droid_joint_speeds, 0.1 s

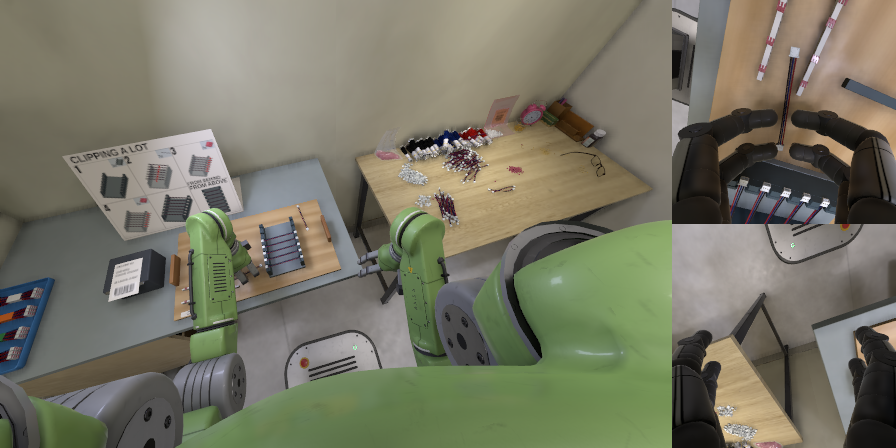R joints 5 -64 69 117 110 158 33, 281 -219 113, 10 -3 -100, 29 96 0, 126, tips 18 -79 144, 18 78 144, -18 78 144, -18 -78 144. L joints -1 -40 84 60 132 132 -23, 420 191 34, 0 0 -100, 92 40 0, 11, tips 18 13 130, 18 -14 131, -18 -13 131, -18 13 131. Torso joints 684. Base. Camera 98 -18 717, 51 -14 -85, -25 -97 0

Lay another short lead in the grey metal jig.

[0.00, -0.04, 0.07, -0.02, -0.03, 0.03, -0.03, 0.00, 0.000, 0.000, 0.000, 0.000, 0.000, 0.000, 0.000, 0.000, 0.000, 0.000, 0.000, 0.000, 0.03, 0.00, -0.12, 0.18, -0.02, 0.04, -0.36, 0.91, 0.000, 0.000, 0.000, 0.000, 0.000, 0.000, 0.000, 0.000, 0.000, 0.000, 0.000, 0.000, -0.010, 0.000, 0.000, 0.00]
